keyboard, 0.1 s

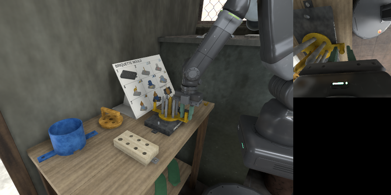R 180 361 602, 0 100 0, 79 0 -61, 28. Camera 418, 0 41 91, 100 0 0

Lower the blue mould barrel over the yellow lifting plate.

> r6
